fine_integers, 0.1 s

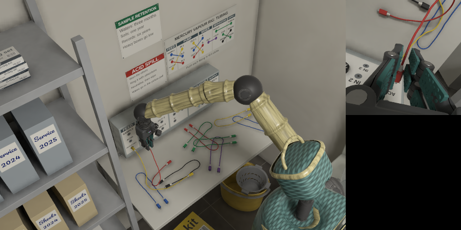R 828 85 200, 6 0 -100, -9 100 0, 13. Base. Camera -166 687 1539, 56 -44 -71, -67 -74 -7
82846,8537,20037,-1370,30736,21,1338,0,0,0

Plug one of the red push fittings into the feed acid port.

86150,9513,15938,135,30646,-12,0,12,2,2
